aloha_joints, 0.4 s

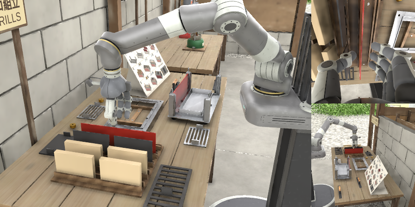R joints -53 51 -53 83 13 80 71, 646 188 164, -2 -11 -99, -13 -99 11, 35, tips 0 -30 176, 30 29 178, 0 28 178, -30 28 178. Torso joints 751. Base. Camera 367 1271 724, 11 -90 -41, -99 -12 1
[-0.925, 0.890, -0.932, 1.445, 0.225, 1.403, 1.232, 0.23, 0.000, -0.030, 0.176, 0.030, 0.029, 0.178, 0.000, 0.028, 0.178, -0.030, 0.028, 0.178, 0.751, 0.000, 0.000, 0.000]

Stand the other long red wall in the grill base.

[-0.921, 0.927, -0.914, 1.461, 0.266, 1.348, 1.247, 0.16, 0.000, -0.025, 0.176, 0.030, 0.025, 0.178, 0.000, 0.023, 0.178, -0.030, 0.023, 0.178, 0.751, 0.000, 0.000, 0.000]
